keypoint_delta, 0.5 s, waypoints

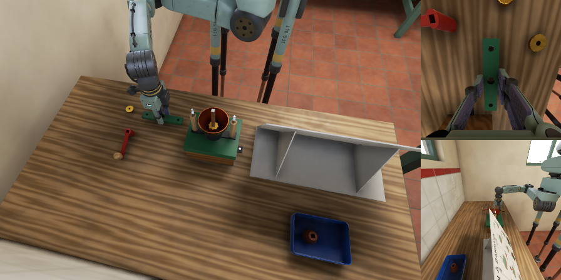R -192 686 460, 0 100 0, 21 0 98, 28. Base. Camera 725, -2 89 46, 100 2 0

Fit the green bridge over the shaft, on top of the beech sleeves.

R555343470501500508498500494 B500500500
